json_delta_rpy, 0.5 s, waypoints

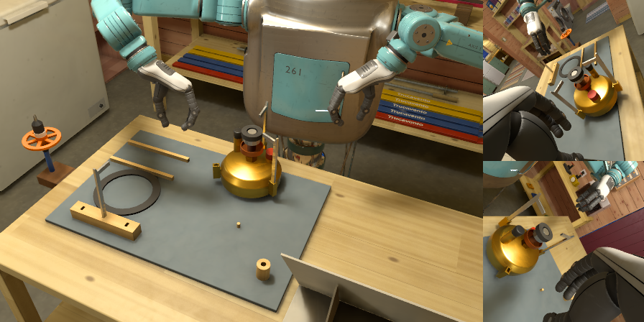R 481 -242 217, 26 8 -96, -9 99 5, 32, tips 15 23 124, 21 70 125, 4 70 125. L 362 121 227, 0 0 -100, -47 88 0, 34, tips 15 -22 124, 21 -71 125, 4 -72 125. Base. Camera 1243 112 792, -75 -20 -64, -27 96 1

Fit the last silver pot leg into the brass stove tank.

{"right": {"position": {"x": 139.8, "y": -122.6, "z": -24.3}, "rotation": {"roll": -2.0, "pitch": -12.4, "yaw": -13.5}, "grip": 0.32, "thumb": {"thumb_x": 0.2, "thumb_y": 0.9, "thumb_z": 0.2}, "index": {"index_x": 0.1, "index_y": -0.2, "index_z": 0.0}, "middle": {"middle_x": 0.0, "middle_y": -0.3, "middle_z": 0.0}}, "left": {"position": {"x": 0.0, "y": 0.0, "z": 0.1}, "thumb": {"thumb_x": 0.0, "thumb_y": 0.1, "thumb_z": -0.1}, "index": {"index_x": 0.0, "index_y": 0.1, "index_z": 0.0}, "middle": {"middle_x": 0.0, "middle_y": -0.5, "middle_z": -0.1}}}
